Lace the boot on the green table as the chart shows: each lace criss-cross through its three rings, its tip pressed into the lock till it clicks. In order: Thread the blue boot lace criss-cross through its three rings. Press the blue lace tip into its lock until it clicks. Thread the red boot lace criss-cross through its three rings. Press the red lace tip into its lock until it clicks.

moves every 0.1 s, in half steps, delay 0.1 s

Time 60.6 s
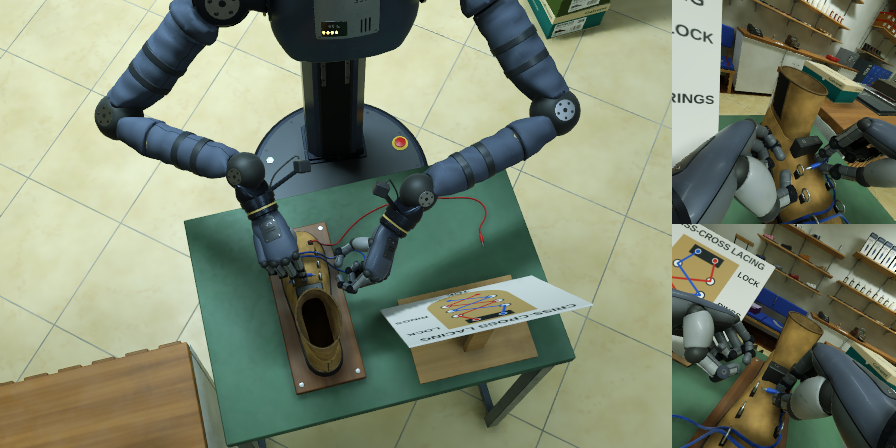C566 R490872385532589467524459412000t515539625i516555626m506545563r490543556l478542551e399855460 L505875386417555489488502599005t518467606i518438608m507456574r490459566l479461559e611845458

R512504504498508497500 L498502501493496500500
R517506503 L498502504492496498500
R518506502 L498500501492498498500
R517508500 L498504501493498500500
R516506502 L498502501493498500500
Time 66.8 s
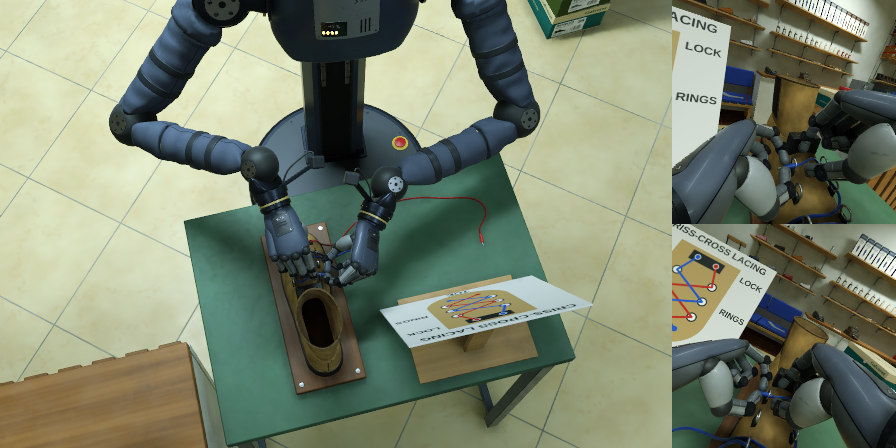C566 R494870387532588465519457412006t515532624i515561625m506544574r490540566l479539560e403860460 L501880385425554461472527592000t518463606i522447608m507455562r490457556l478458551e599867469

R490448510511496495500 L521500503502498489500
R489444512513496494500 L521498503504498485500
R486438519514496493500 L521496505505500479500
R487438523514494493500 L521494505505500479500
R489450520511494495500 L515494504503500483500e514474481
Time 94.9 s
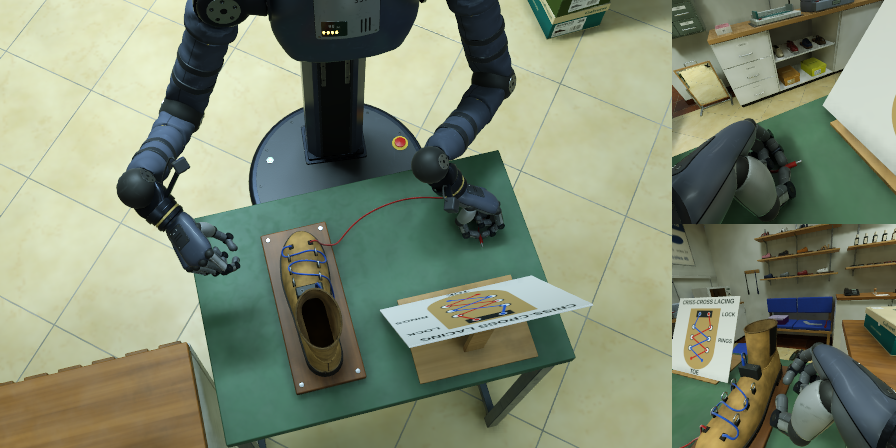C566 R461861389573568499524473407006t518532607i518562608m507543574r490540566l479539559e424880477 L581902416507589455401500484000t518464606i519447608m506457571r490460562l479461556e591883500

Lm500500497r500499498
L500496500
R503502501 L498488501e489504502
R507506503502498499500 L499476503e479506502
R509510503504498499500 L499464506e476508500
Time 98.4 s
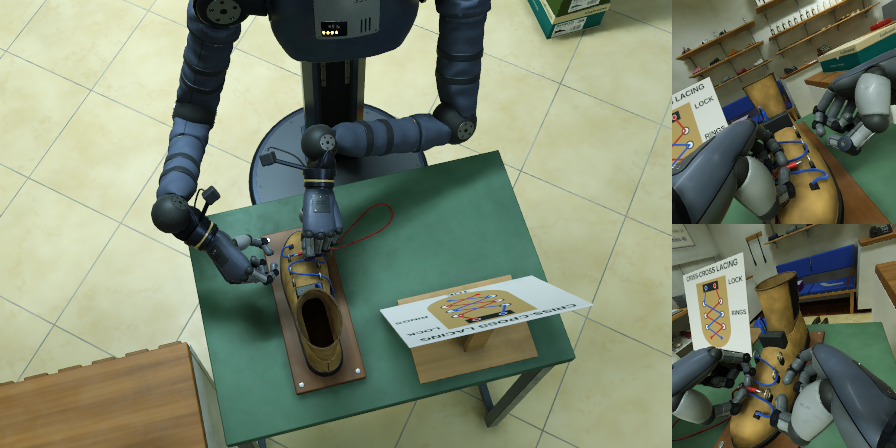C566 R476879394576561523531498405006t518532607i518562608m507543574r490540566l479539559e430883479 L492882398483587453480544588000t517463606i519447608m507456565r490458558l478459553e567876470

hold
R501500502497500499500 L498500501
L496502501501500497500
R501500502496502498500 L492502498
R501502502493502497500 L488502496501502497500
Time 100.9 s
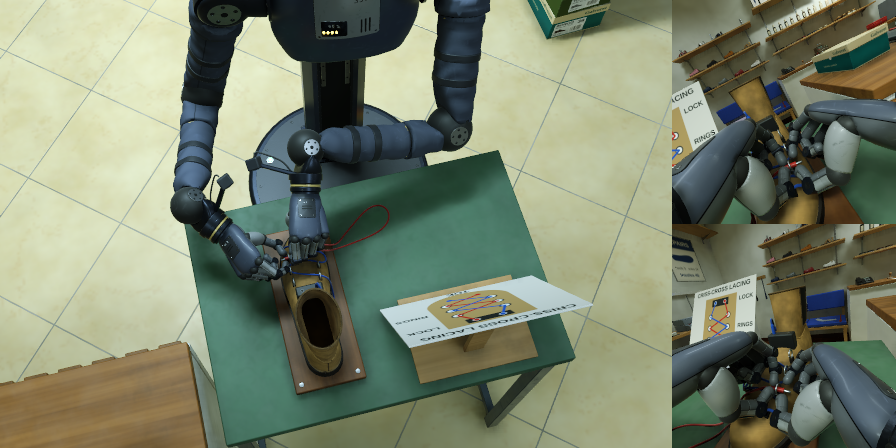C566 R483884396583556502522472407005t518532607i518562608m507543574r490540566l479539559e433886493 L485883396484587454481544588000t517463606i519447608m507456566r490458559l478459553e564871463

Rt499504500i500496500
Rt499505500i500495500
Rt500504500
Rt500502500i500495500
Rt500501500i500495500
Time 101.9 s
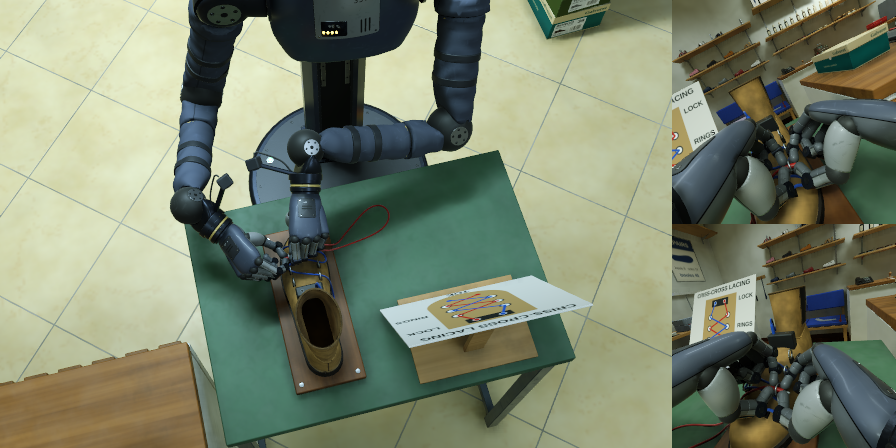C566 R482884395583556503522472406000t517537607i519554609m507543574r490540566l479539559e433885493 L485883396484587454481544588000t517463607i519447608m507456566r490458559l478459553e564871464

Rm500500497
Rt500504498i501494497m500500497r500500497
Rt500505498m500500497r500500497l501501498
Rt501506497i502493496m500500497l501501498
Rm500500497r500500497l501501498
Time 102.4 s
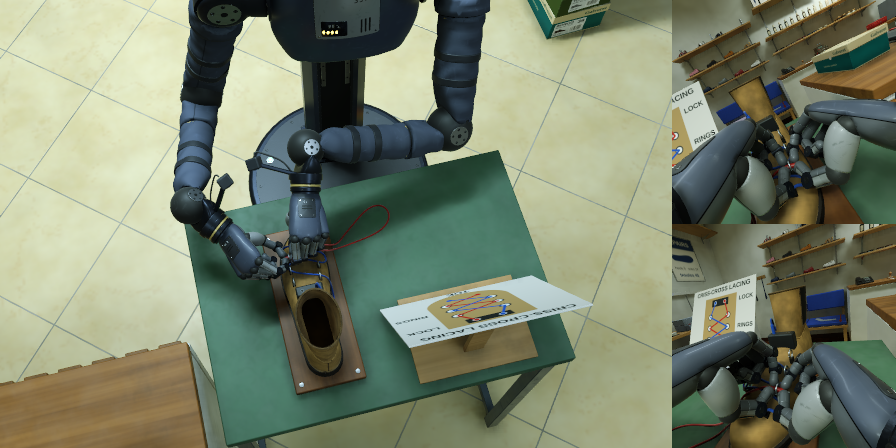C566 R483884395583556503522472406000t517537606i519554608m507544569r490540561l479540556e433885493 L485883396484587454481544588000t517463607i519447608m507456566r490458559l478459553e564871464

Rt501507497i501492496m500500497r500501497l500501498 Li501504498m500500501l501501501
Rt501508496i500491495m500500497l500501498 Lt500499499i500501499m500500502r500501502
Lt501502499i500496499m500499504r500502503l500500502
R503502501m500501497r500501498l500501498 Lt501504500i499492499m500500504r500501503l500501506
Li499492500l500501505
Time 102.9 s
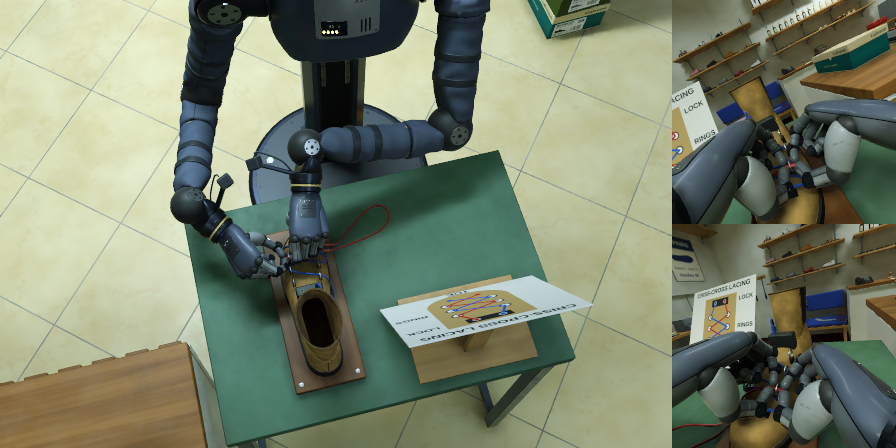C566 R482884396583556503522472406000t517537606i519554608m507544565r490541558l478541553e433885493 L485883396484587454482544588000t517464606i519445607m507456569r490459561l479460555e564871464

Lt500504501m500500502r500500502
Rr500501499l500500499 Lm500500502r500500502
R499502498 L501496502m500500502r500500502e503494493
R493502497 L502488506t500502501m500500502r500500502e507488486
R485504496 L505478511m500500502e511484480
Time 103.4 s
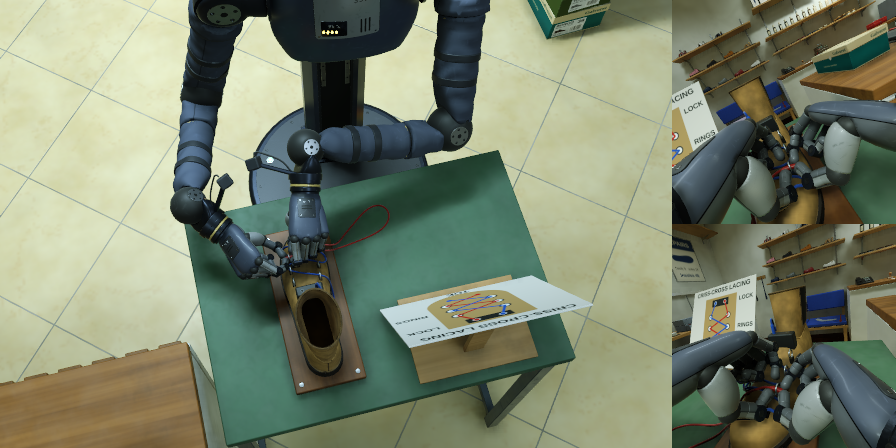C566 R482884395583556503522472407000t517537606i519553609m507545563r490542556l478542551e432885493 L485882396484587454481543588006t517468607i518438608m507456572r490460565l479461559e564870462

R479502495t502507497r499501499 L506468513501500502500t500499500e510486483
R476500492497500507500t501504498i501495497 L505458514503502508500e508492490
R473496492496502515500r500500501l501500501 L505450514505502511500e505496494
R468488493492502524500m500500501 L504454509505502511500e501496494
R464482490491502530500t501504498l501499501 L499462503505502511500e500494493
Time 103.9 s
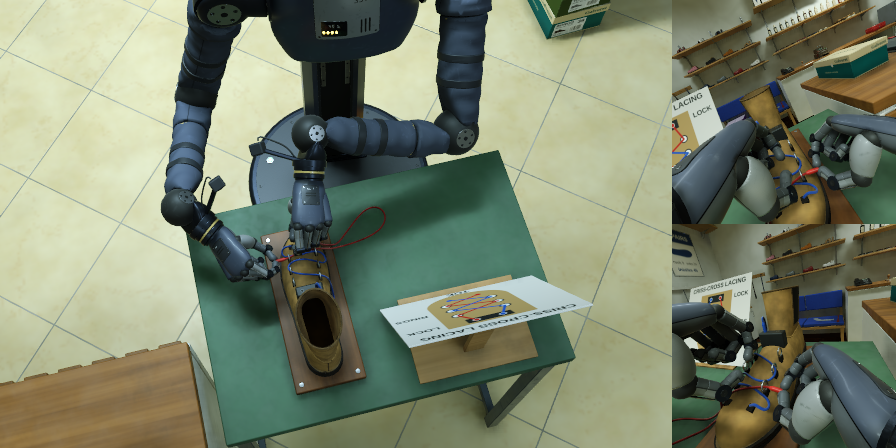C566 R476885394578562501523472407000t517537606i519553609m507545563r490543556l478542551e427884491 L486872400479587456480540589005t518468607i518438608m507456574r490460566l479461559e566868459

R463476489491502533500m500500502r500500501l500499501 L494474499504502509500e499490491
R462472490490502536500 L489486495503500508500e498488487
R463464491490502536500 L488492493502500506500e499486484
R463456491489502534500 L488494493502500506500e500486486
R466450492490502531500 L488494493502502506500e500484486
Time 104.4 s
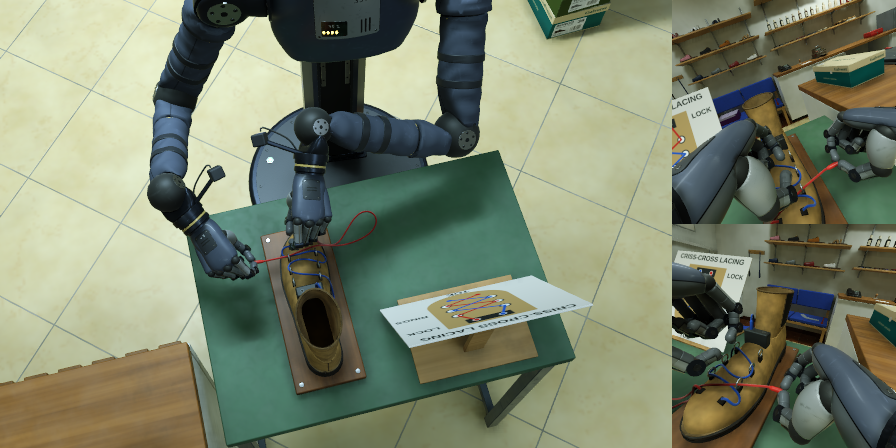C566 R465877391555584493531472409000t517537606i519553609m507545565r490543558l478541552e416878485 L484867399472587459478536591005t518468607i518438608m507456574r490460566l479461559e566864456

R468448493491502530500 L489494495503502505500e500484486
R468446493494502526500 L489494495503500505500e500486486
R462444490495500521500 L488494493502500506500e500486486
R448444487496500512500 L488494493502502506500e500486486
R437446485499500506500 L488494493502502506500e500484486
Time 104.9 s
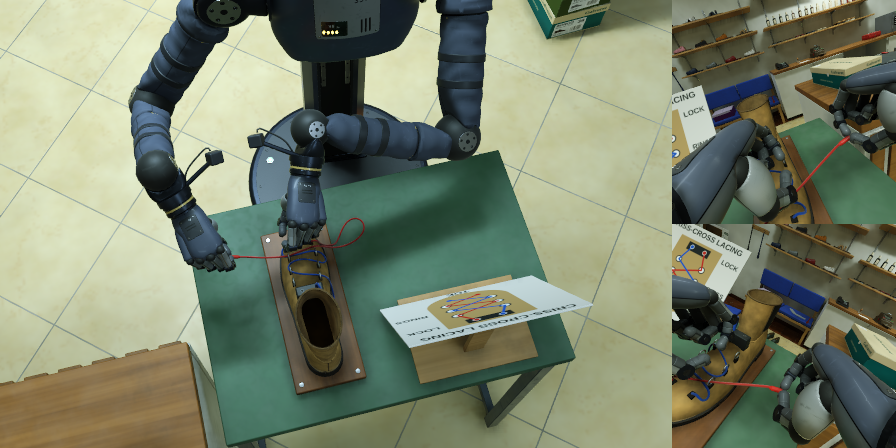C566 R454863388533593486536474410000t517537606i519553609m507545565r490543558l478541552e406870476 L480865397467586461477533592005t518468607i518438608m507456574r490460566l479461559e566860452

R430446482499500503500 L488494493e498484487
R426446480 L490494492503500505500e498484487
R424446481 L490494492503500505500e499484488
R426446480 L488494493502502506500e499484488
R426446480 L488494496502502506500e501484487
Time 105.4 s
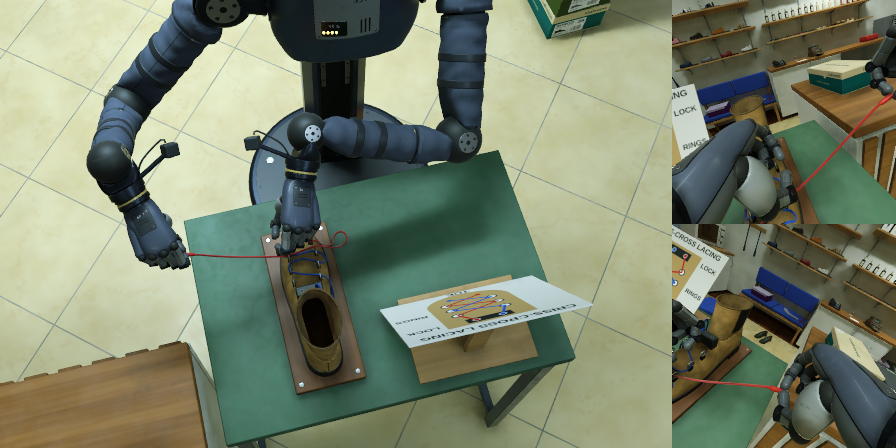C566 R434848383532594486536474410000t517537606i519553609m507545565r490543558l478541552e397860470 L477864395462585463476530592005t518468607i518438608m507456574r490460566l479461559e565856448

R426446480 L489494495502500506500e498484487
R426446480 L488492493501500504500e498482487
R426446480 L488494493503502505500e498484489
R425446483 L488494493503502505500e499484488
R427446482 L488494493502500506500e499484488
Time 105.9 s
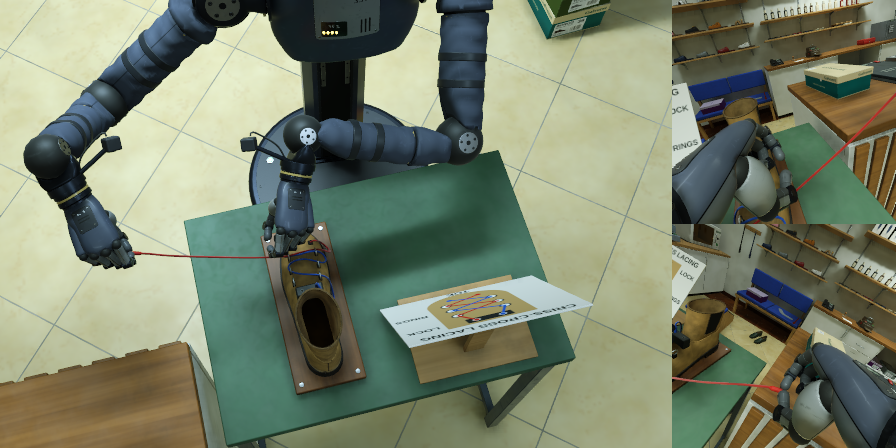C566 R413834378532594486536474410000t517537606i519553609m507545565r490543558l478541552e390846463 L474862394458584465476526593005t518468607i518438608m507456574r490460566l479461559e565852445

R429448481t501505498i501494497m500500499 L488494493502500506500e498482489
R433450483t501506497r500500499l500501499 L489494495502502506500e499482491
R441456485t501507497i502493496m500500498 L491494494501502504500e500484490
R454466490t501508496i502492495r500501498 L491494494503500505500e498484489
R482486495498500497500 L488494493503500505500e498482489
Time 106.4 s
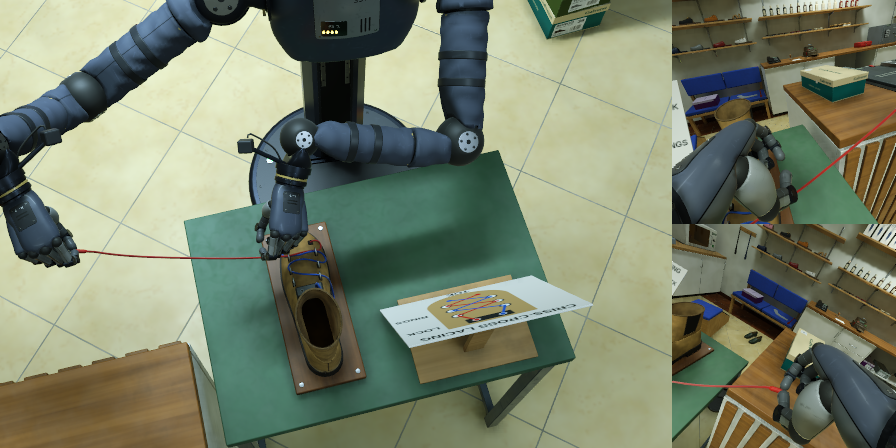C566 R395821373532594486536474410000t517537607i520553609m507545564r490543557l478542552e386832458 L470861392453582467475524594005t518468607i518438608m507456574r490460566l479461559e564847442

R513508501494500492500t501507496i500493495 L488492493502500506500e498482489
R546532507492498488500t501505497i499495496 L488494493502502506500e499484491
R569546513492496484500t501504498i499496497r500499501 L488494493502502506500e499484491
R582556517490496482500m500500501 L491494494e497482492
R583558519490496482500l501499501 L491494494502500503500e497482492
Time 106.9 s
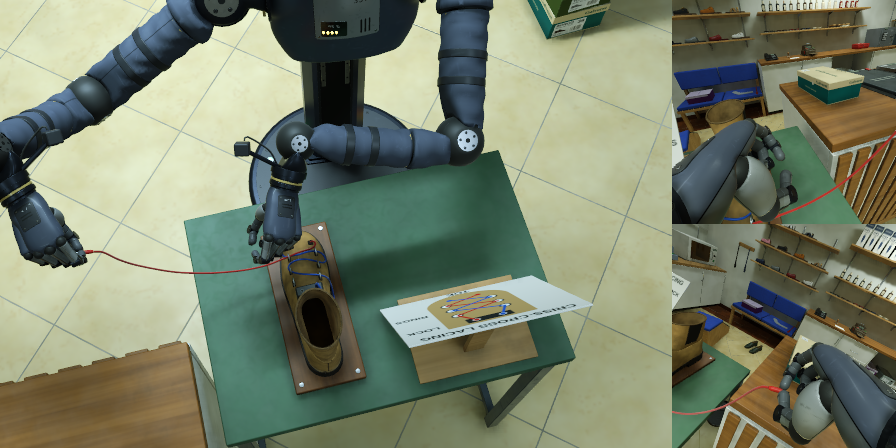C566 R405827375542589481535465413000t517537606i519553609m507545563r490543556l478542551e391847462 L467859390449580469475520595005t518468607i518438608m507456574r490460566l479461559e564842440

R583558519490496482500m500500502r499500501 L488492493502500506500e497482492
R584560517490494482500 L487494495502502506500e497484492
R586560516491494480500 L488494493502502506500e497484492
R586558516491496480500 L491494494503500505500e497482492
R586558519490496482500 L491494494503500505500e497482492
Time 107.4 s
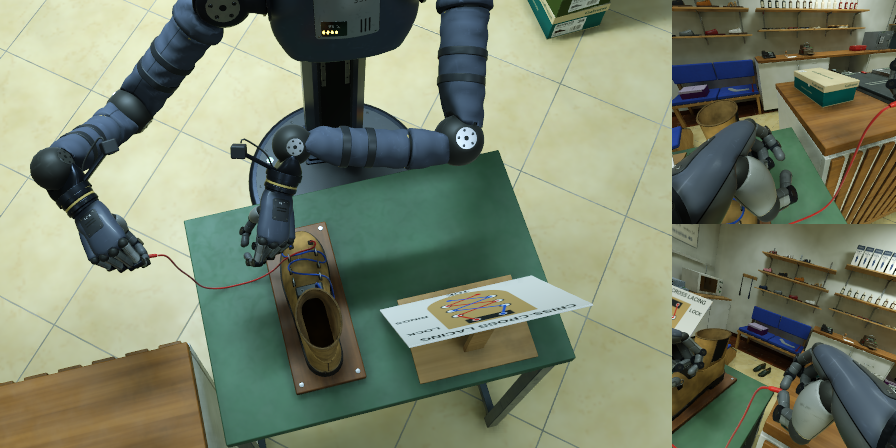C566 R429843379557578475531451418000t517537607i519553609m507545565r490542558l478541552e407869471 L463857389445578471474517595005t518468607i518438608m507456574r490460566l479461559e563838438

R586558519490494482500 L489494495502502506500e497482492
R582556517490494482500 L489494495501502504500e495484493
R575552514492496484500 L491494494501500504500e495482493
R556540511494498487500 L492496496502500503500e498482494
R536526507496498491500 L493496497502500503500e497484495
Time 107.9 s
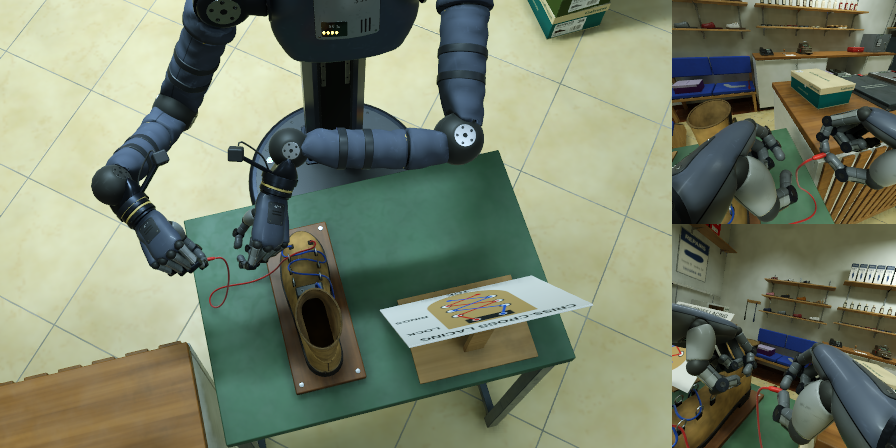C566 R451857383569566471525440424000t517537607i519553609m507545565r490542558l478541552e425882481 L460856387441576473474515596005t518468607i518438608m507456574r490460566l479461559e562833436

R518512505 Le501490497
hold
hold
hold
L500502500
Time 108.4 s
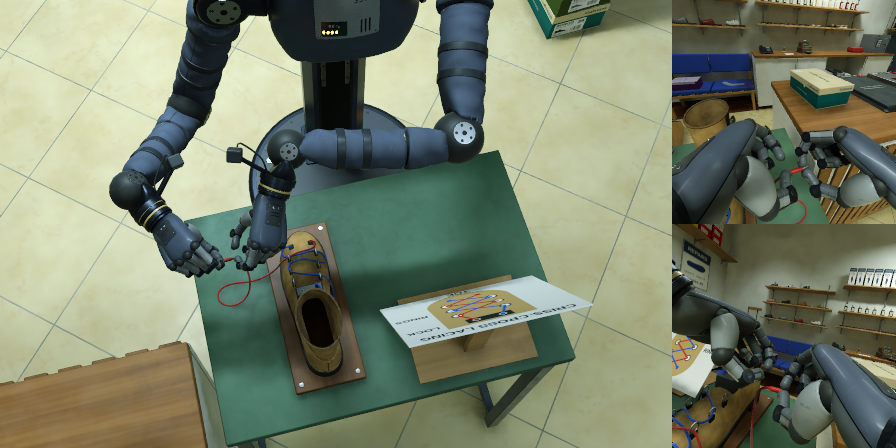C566 R454860384571564471524438425000t517537607i519553609m507545565r490542558l478541552e427882482 L460856387440576473474513596005t518468607i518438608m507456574r490460566l479461559e562831435

L497506499
L493512497501498497500
L491516497
R500500500 L489518498
L492516498
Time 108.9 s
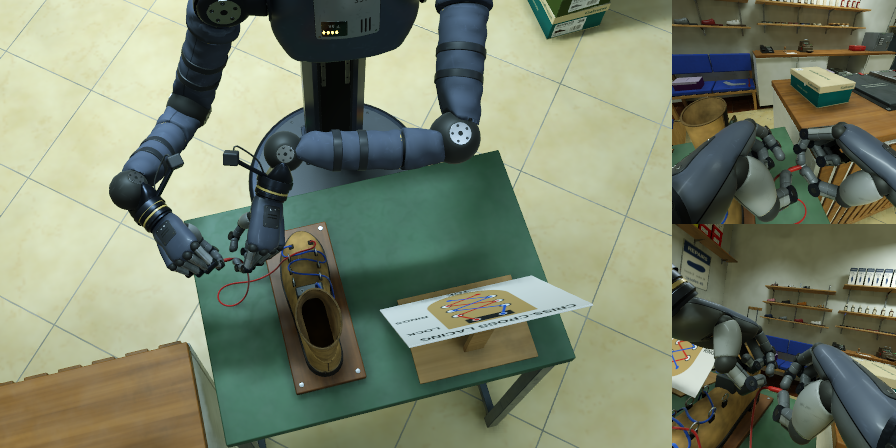C566 R454859384571564471524438425000t517537607i519553609m507545565r490542558l478541552e427882482 L458858386442577473474514595005t518468607i518438608m507456574r490460566l479461559e559833436

L494510499
L496504498
hold
L500500500
Lt500496500i500504500
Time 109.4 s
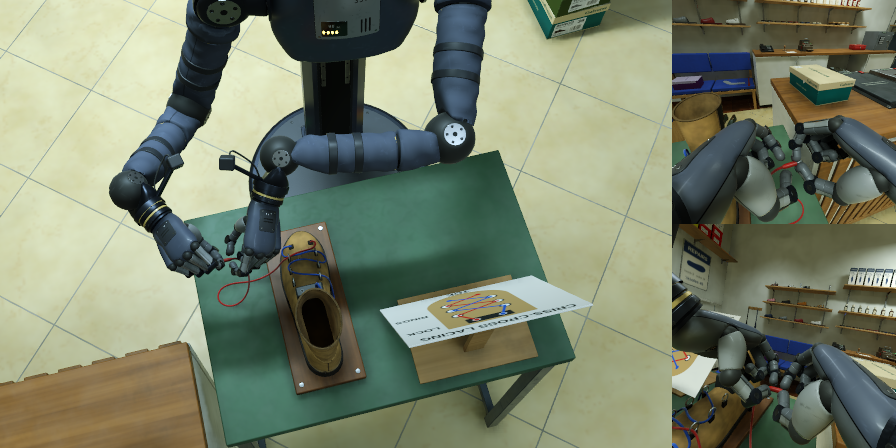C566 R454860384571564471524438425000t517537607i519553609m507545565r490542558l478541552e427882482 L457860386442577473474514595005t518468607i518438608m507456574r490460566l479461559e558834436

Li501505500
Li501505500
Lt500498500i501505500
Li500505500
Lt500498500i500505500
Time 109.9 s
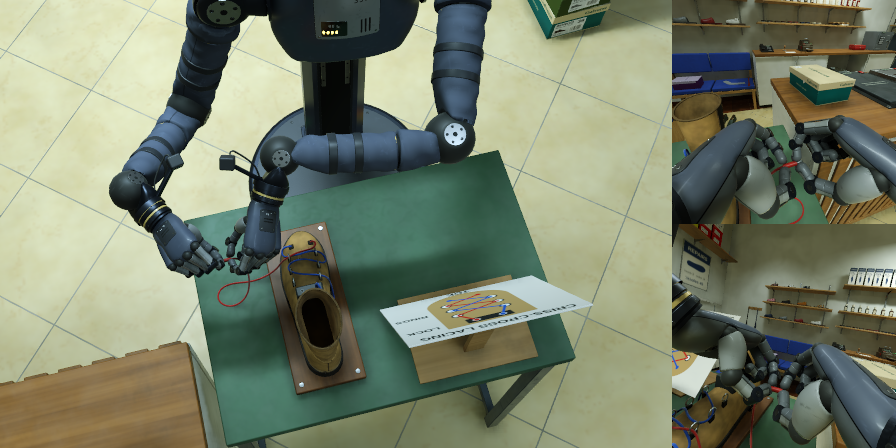C566 R454860384571564471524438425000t517537607i519553609m507545565r490542558l478541552e427882482 L457860386442577473474514595000t518463607i519445608m507456574r490460566l479461559e558834436

Lt500498500i499500500
Lt500500499i500502499
Lt500497497i501505497m500500499r500500499l500500499
Lt500496497i501506497m500500497r500500497l501500497
hold
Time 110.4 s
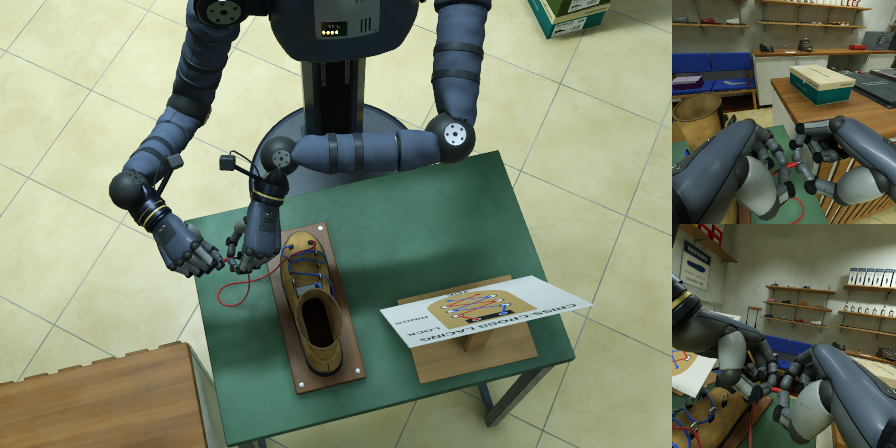C566 R454859384571564471524438425000t517537607i519553609m507545565r490542558l478541552e427882482 L457860386442577473473514595000t517463606i519447608m507456573r490460564l479461558e558834436

Li501506497m500500497r500500497
Lm500500497r500500497l500500498
Lt501497499i501504498m500500497l500500498
Lt501498499m500500497r500499498l500499498
hold
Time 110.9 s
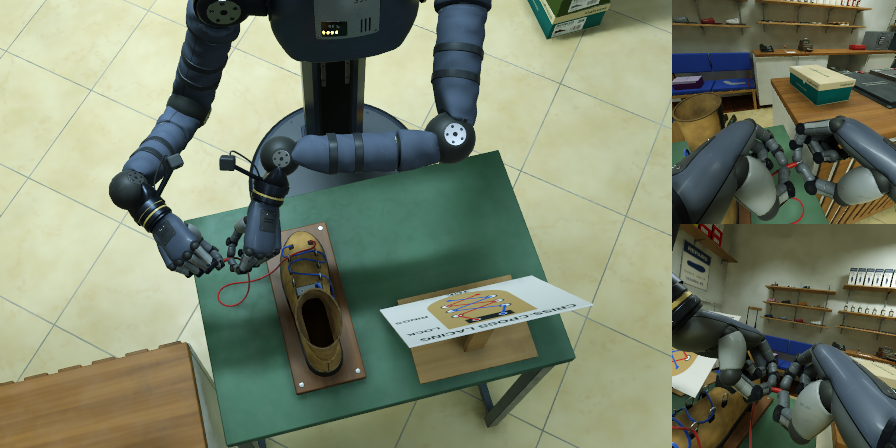C566 R454859384571564471524438425000t517537606i519553608m507545565r490542558l478541552e427882482 L457860386442577473473514595000t518463606i519447608m507456568r490460560l479460555e558834436

Rt501502499i500498499
Rt501500500i500499500
Rt500498500i500502500
Rt500497500i500503500
Rt500496501i500505500
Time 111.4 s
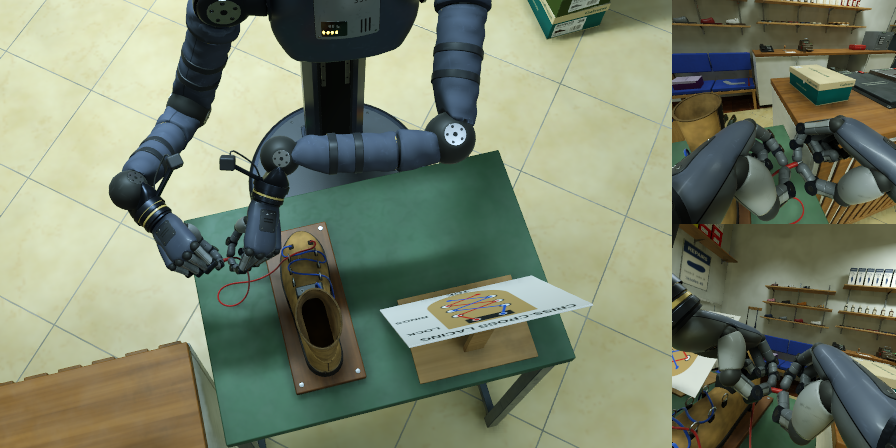C566 R454859384571564471524438425000t517535606i519554608m507545565r490542558l478541552e427882482 L457860386442577473474514595000t518463606i519447608m507456567r490459560l479460554e558834436

Rt500494501i499507500m500499502r500500502l500500502 Lt500497498
Rt500496500m500499505l500500503 L500500500499498498500
Rt500499499m500500506r501497504l500499503 Lt500496498r500499499l500500499
R498498501t500502499m499500506r500498504l500500503 L500500500500500500500
R495494503r500500503l500500502 L503500501m500500499
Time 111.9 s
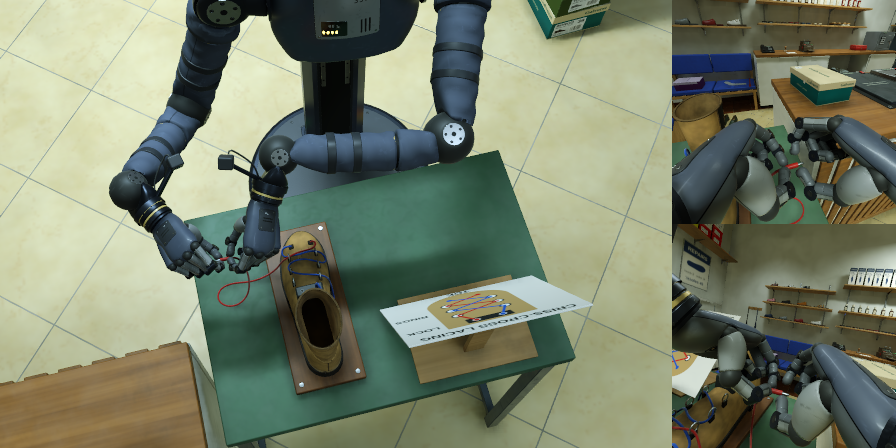C566 R454859384571564471524438425006t517531606i518561608m507544571r490540562l478540556e427882482 L457860386442577472473514595000t517464606i519447608m507456567r490458559l479460554e557834436

R492490506m500500503r500501503 L512502504498500501500
R491488508503500501500r500500502l500500501 L528506510497500502500i501504497r499500499l500499499
R501492509507502503500i500500499m500500501r500499503 L548514518493502505500m500500499e558514504
R521502510511504505500l501500501 L570518525489504505500e582520510
R540512509514504507500 L584522530487504506500e597526518
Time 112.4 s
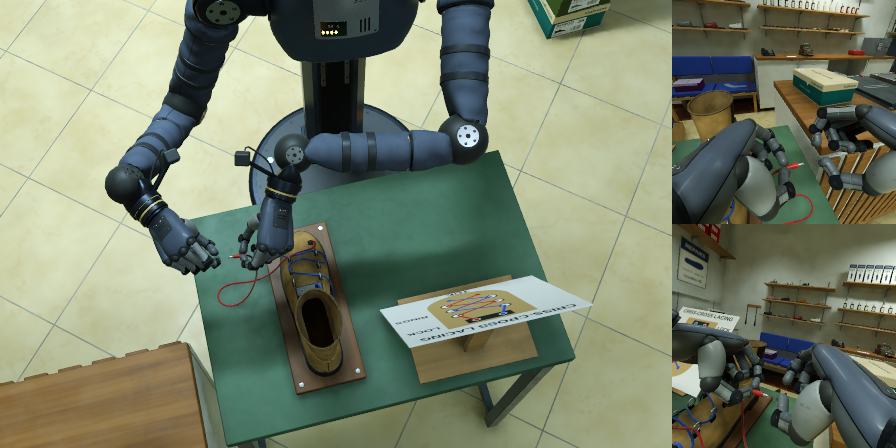C566 R453858386570566472524441423005t517533606i518562608m506544574r490540565l478540558e425882483 L464862389440574470474517595000t517464606i520447608m507456566r490458558l478459553e565836437

R551518507516506509500 L590524533486504507500t501495498i500505498m500499499r500499499e601528528
R553520507517506508500l500499501 L589524531486506507500i500505497l500500499e602528537
R554522509518506509500 L588524530486506507500t501494497i501506497m500499498r500499498e600524543
R553522507518506509500 L589526524487504506500e596520548
R553522507517506508500 L591526516490504507500e592514553
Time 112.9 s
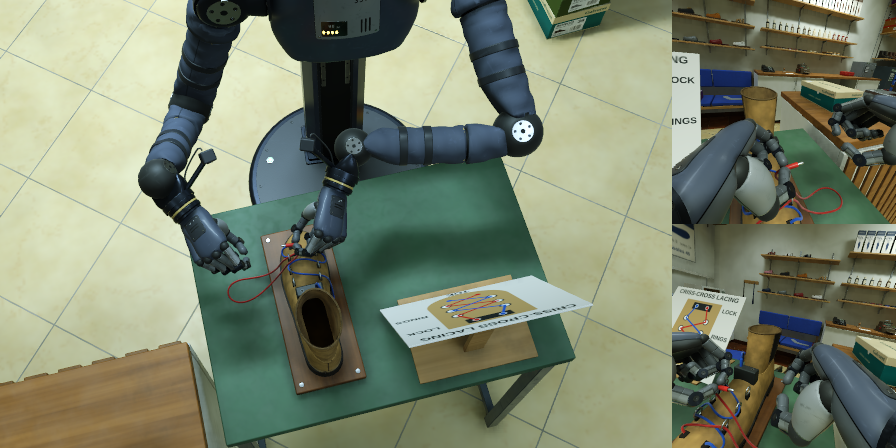C566 R468864388563575481524458412005t517533606i518562608m506544574r490540566l478540559e429883483 L491869397434565463476529593000t517464607i520448608m507455563r490457556l478459552e597844448

R555522506517506508500l501500501 L584530506490504507500e580510554
R555520506518506509500 L570536496491502504500e561512550
R553520507518506509500 L548542492e536514538
R553522507518506509500 L523546491498500501500e514518524
R552522506517506508500 L505540489e498518511
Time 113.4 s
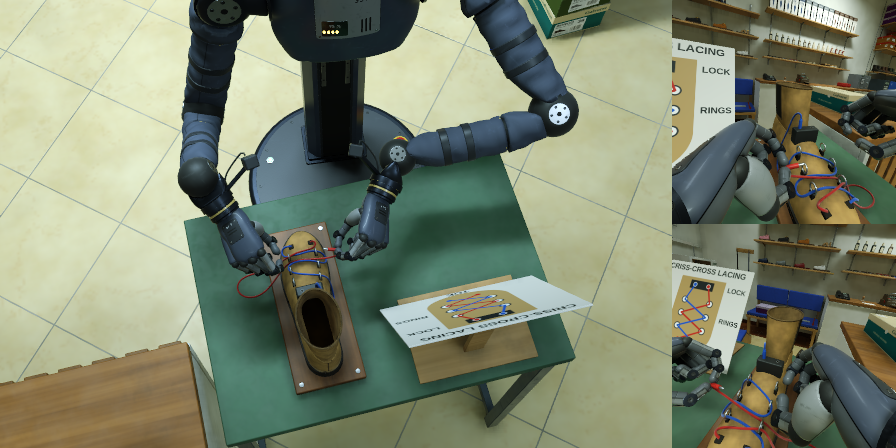C566 R483870390556582491521476405005t517533606i518562608m506544574r490540566l479540560e436884480 L507879396431560460477534591000t518464607i520448608m507455563r490457556l478459551e611847459

R549520505516504509500 L496530483e490512500
R541518506514504507500e508498483 L492516484
R529512504511504505500e492494484 L492506488
R516508502e490496490 L494500492
Re497498495
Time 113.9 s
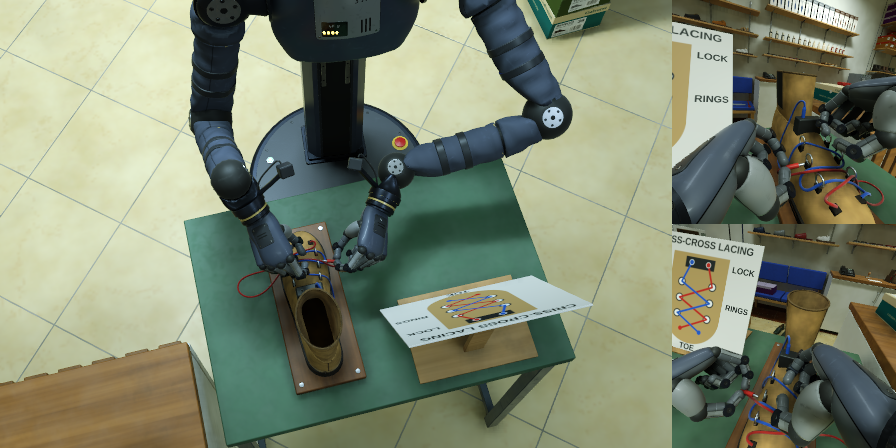C566 R492875392551586498518487403005t517533606i518562608m506544574r490540566l479540560e438884476 L505883393431560460477534591000t518464607i520448608m507455563r490457556l478459551e608849458

R501500502500500500500
hold
hold
L498500501500496500500
R500500500497498499500 L496498501502492499500
R498502501493498500500 L493496500506486498500
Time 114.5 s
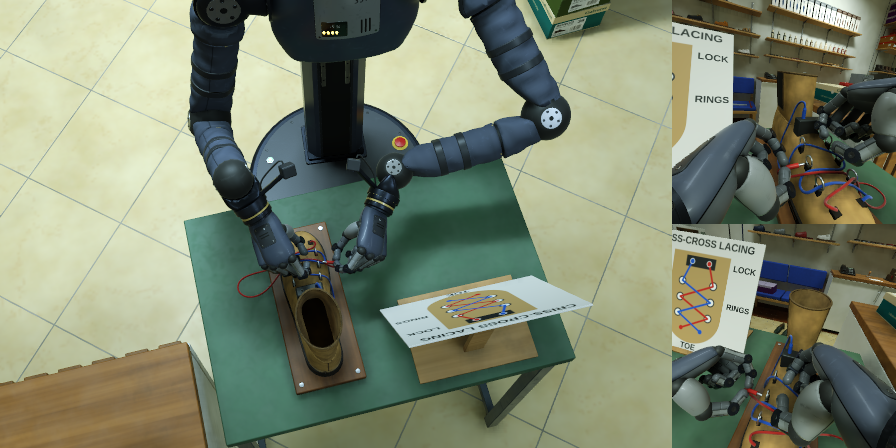C566 R492875392551586498519487403005t517533606i518562608m506544574r490540566l479540560e438884476 L505883393432561458474534591000t518464607i520448608m507455563r490457556l478459551e607850458

R498504501490498500500 L491496501506482498500
R499504503489498498500 L488496501503486498500
R498502504489496498500 L484496498502492499500
R499502503489496498500 L483496497
R499502503491498497500 L483496497
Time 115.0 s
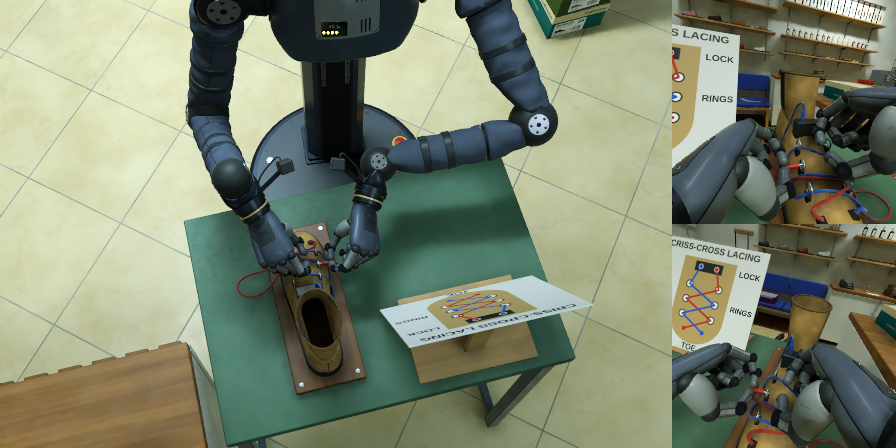C566 R492875392552585491521477405005t517533606i518562608m506544574r490540566l479540560e436885481 L502882392437563454465531589000t517464607i520448608m507455563r490457556l478459551e601852455

R499502503492498498500 L486496497e488494489
R501502502 L486496497
R501502502497500499500 L489498498
L494498499
R500500500
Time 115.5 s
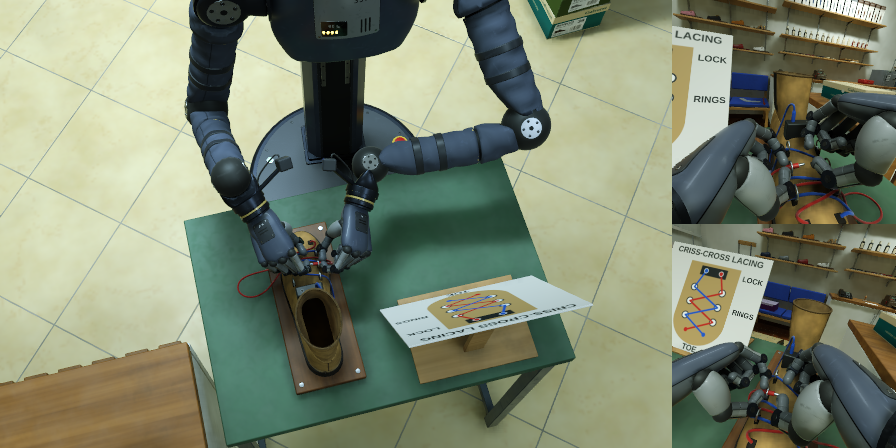C566 R492876392553584488522472406005t517533606i518562608m506544574r490540566l479540560e436885484 L499881391438563454465531589000t517464607i520448608m507455563r490457556l478459551e598852454

Li500505497l501499499
L497500499t500496499i499504498l501500500
Lt500497499i499503498m500501502r500501502l501500501
L498500501t501496498m499501503l501501502
R502502499496498498500 Lt501497499i501503498r500501502
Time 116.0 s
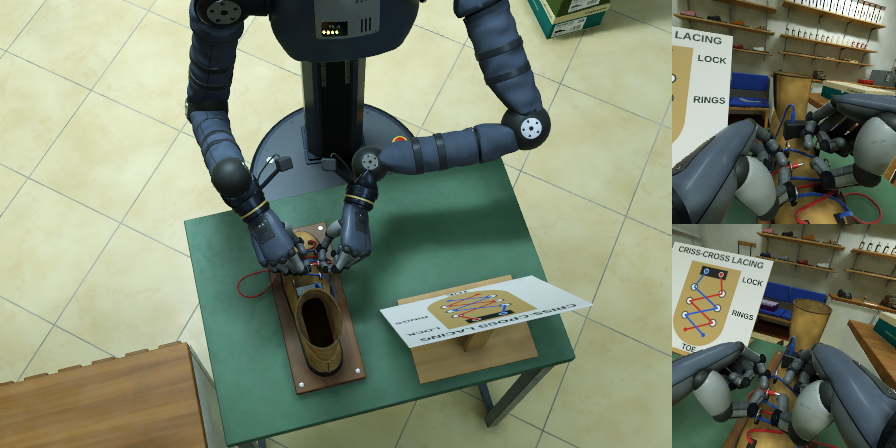C566 R492876392553584488522472406005t517533606i518562608m506544574r490540566l479540560e436885484 L499881392438563454465531589000t517463607i519447609m507456565r490458558l479459552e598852453

R503504501491496497500 Lm500500502r500500502l500501502
R506510501483494497500
R507512500478494496500 Lm500500501r500500501
R509514499478494493500
R509516499479494495500 Lm500500501
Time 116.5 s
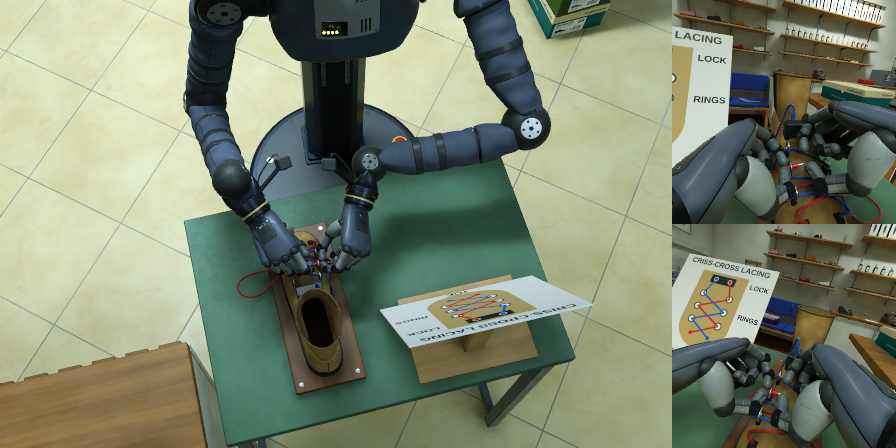C566 R494878392557579478525458413005t517533606i518562608m506544574r490540566l479540560e434886490 L499881392437563454465531589000t517463607i519447609m506456567r490458560l478460554e598852454

R508514497486494497500
R508512497
R506508498
R504506499499500498500
hold
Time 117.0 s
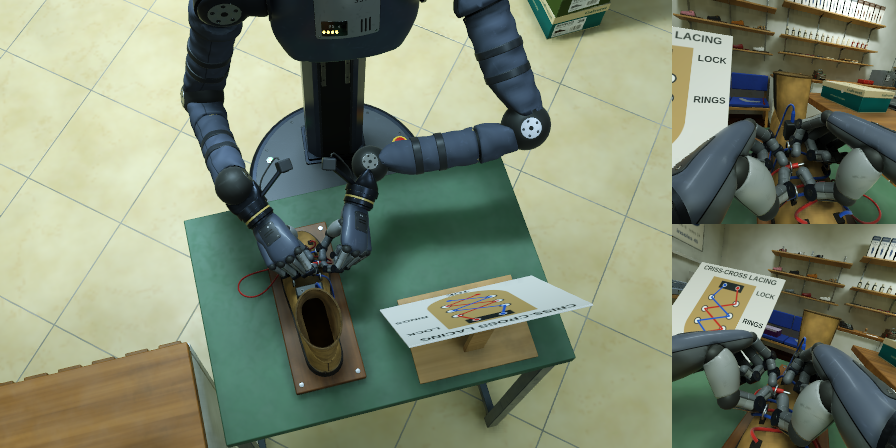C566 R496880391559576474527451417004t518533606i518562608m506544574r490540566l479540560e433885492 L499881392437563454465531589000t517463607i519447609m507456567r490458560l478460554e598852454

Rt500499501
Rt500503501i500496500 Lt501497498i501504497
Rt500504501 Lt501496498i501505497m500500499
Ri500495500 Lm500500498r500500499l501499499
Ri500495500 Lr500499498
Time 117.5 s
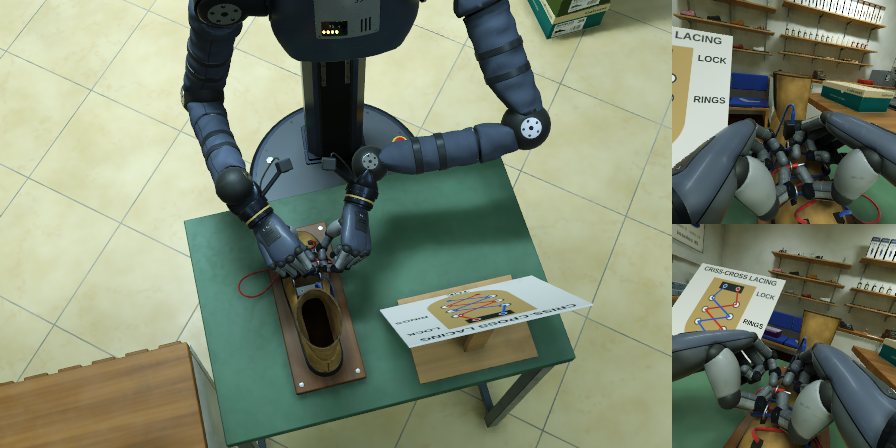C566 R496881391559576474527451417000t518536606i518558608m506543574r490540566l479540560e433886492 L499881392437563454465531589000t517463607i520447608m507456567r490458560l478460554e598852454

R501504497t499502500i500495500 Lm500500498l500499498
Ri501495500 Lt500495498i500506497r500499498
Rt499497500i501495500 Lt500494497i500506496m500499498
Rt499500499i500498499 Li501506497r500500498l500500499
Rt500504498i501495497m500500498r500500498l500500498 Lt501496498i501504497r500500499
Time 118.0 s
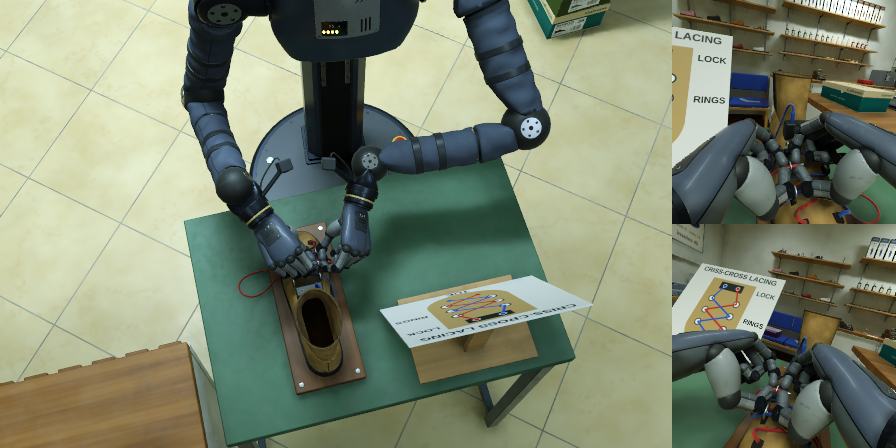C566 R496881391559576474526451417000t518536606i519553609m506543574r490540566l479540560e433886492 L499881392437563454466531589000t517463607i519447609m507455564r490457557l478459552e598852453

Rt500506497i501495496m500500497r500500497 Lt501497499i501504498m500501502r500501501l501500501
Rt500506497m500500497l500500497 Lr500501502l501501502
Rt500507497i501494496m500500497r500500497 L499500498m500501503r500501503
Rt500508497i501493496m500500497r500500497l501501498 Lt501496498
Rt500508496i501492495m500500497r500500497l501501498 Lt501497498l500500501
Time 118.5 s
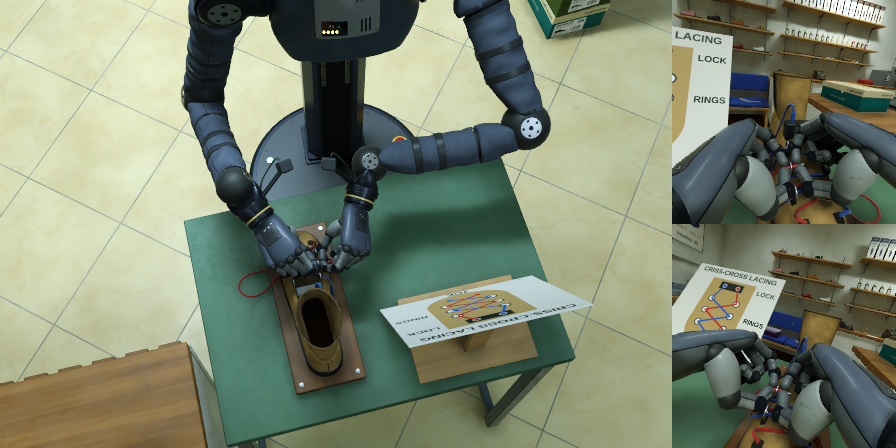C566 R496881391559576474526451417000t518536606i519553608m506544570r490540562l479540556e433886492 L499881392437563454465531589000t517464607i519448609m507456567r490459559l479460553e598852454

Rm500500497r500500497l501501498 Lt501496498
hold
Rm500500497r500501497l500500498 Lt501498499i500501498m500500502r500500501l501500501
Lt501501499i499495499m500500505r500500503l501501504
Rm500500497r500501498l500500498 Lt501504500i499492499m500500506r500500504l500500503
Li499492500m500500505l500500503
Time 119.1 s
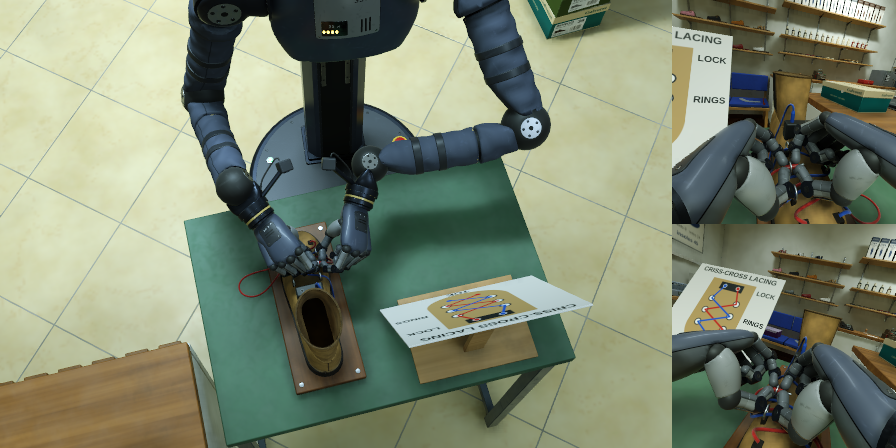C566 R496881391559576474526451417000t518536606i519553608m506544565r490541558l479541553e433886492 L498881392437563454466531589000t517464606i519445607m507456570r490459562l479460556e598852453

Rm500501498r500501498l500501498 Lt500504501r500500502l500500502
L500500500t501504501r500500502
R497502499 L501498502
R494502499r499502499 L505494504r500501501l500501501
R491500497 L513488508t500500501r500501501
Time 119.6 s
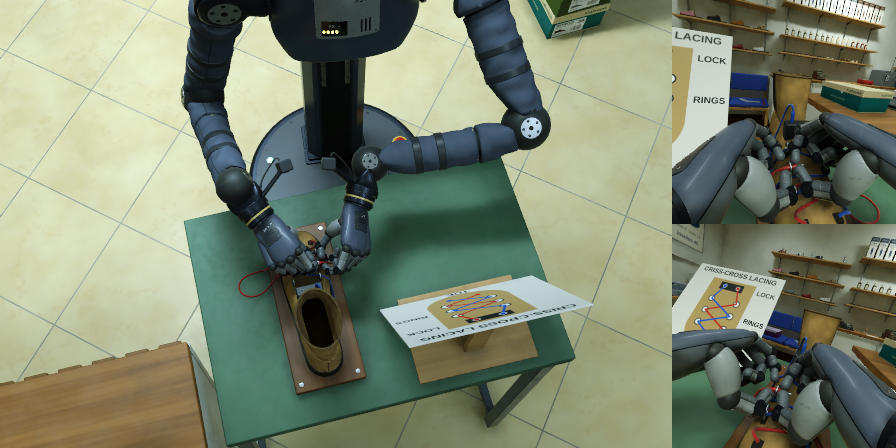C566 R496881391559576474526451417000t518537606i519553608m506545563r490542556l478542551e433885492 L499881392437563454466531589006t518469606i518439608m507456574r490459565l479460559e598851454

R486498497 L518482512502500499500t500499500
R483496497 L518474512
R485494496t500507497i501493496 L517466510503502498500t500499499
R485490496499498506500t500505498i501495497 L516456513506502498500e523466491
R483488497498498508500t500504499i501496498m500500501r500500501l500500501 L516448516508502497500e521460488
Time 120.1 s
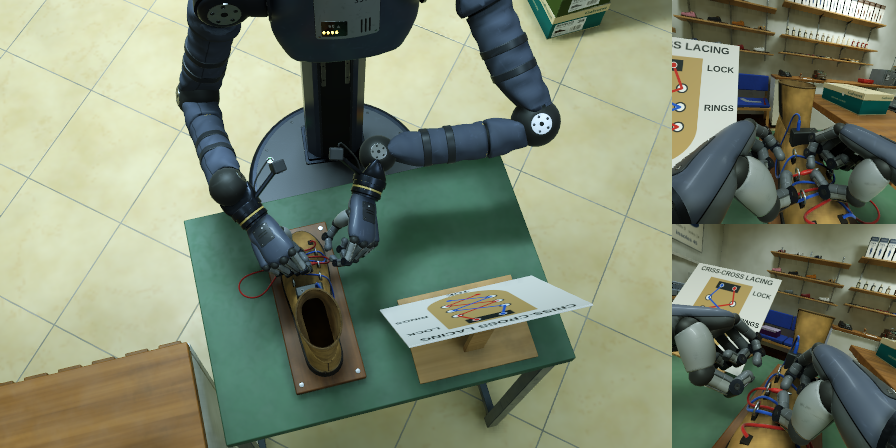C566 R492880390559577474527452417000t518537606i519553608m506545563r490543556l478542551e429884491 L503874395438564456467530589006t518468606i518439608m507456574r490460566l478461560e604846454

R481486496498498511500 L515444521508502497500e521460488
R481484496497496514500m500500502r500499502 L512444528508504497500
R485486496499496513500l501499501 L510454525508504497500
R491490497500498507500 L507468517505502497500
L504486509
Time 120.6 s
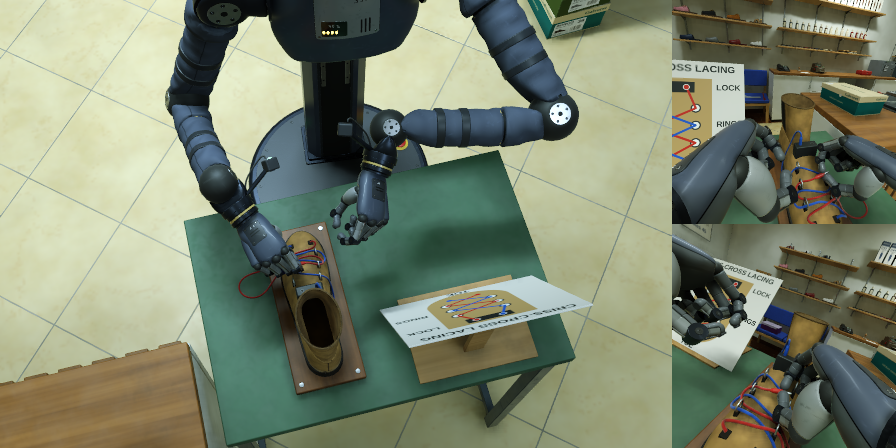C566 R487876389551582475534454418000t518537607i519553609m506545565r490542558l478541552e425882486 L507860401438569462469524592005t518468606i518439608m507456574r490460566l478461560e609838451

hold
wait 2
Lt500503505i499495506
Lt500515514i497482515
Lt500529518i497466517
Lt499534512i498466509
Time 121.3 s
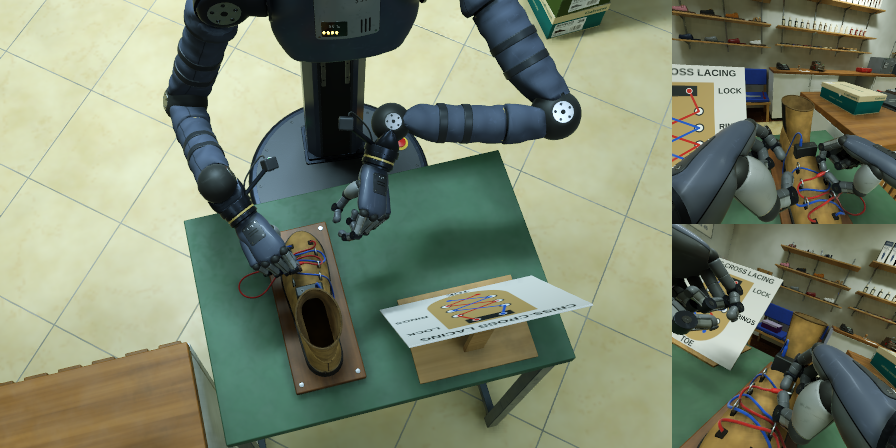C566 R487876389551582475535454418000t518537607i519553609m506545565r490542558l478541552e425882486 L507859402439569462470524592013t518472612i517432616m507456574r490460566l478461560e609838451

Lt499528504i500475500
Lt498516499
Lt498508498
hold
R500498500499500503500 L500498500t499494501i500504502
